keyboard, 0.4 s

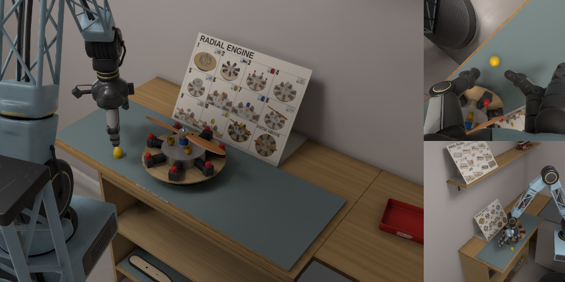R -272 840 1205, 1 100 -1, -14 1 99, 51, tips 0 -42 176, 30 123 158, 0 32 178, -30 120 161. Base. Camera 1844, 1 59 81, 100 -1 0

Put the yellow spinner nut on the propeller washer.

> a1 f22 x10 thumb 0 3 0
